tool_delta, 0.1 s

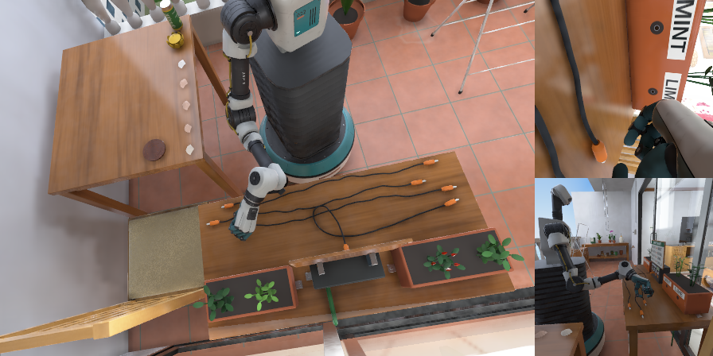R -284 985 173, -76 64 -11, 14 0 -99, 12, tips 17 28 106, 18 66 108, 7 43 74, -10 40 66, -21 39 59. Base. Camera 1020, -16 93 33, 99 17 0

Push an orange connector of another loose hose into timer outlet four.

R510500511499500499501t501500500i500500500m500500500r500500500l501500500 B500500500
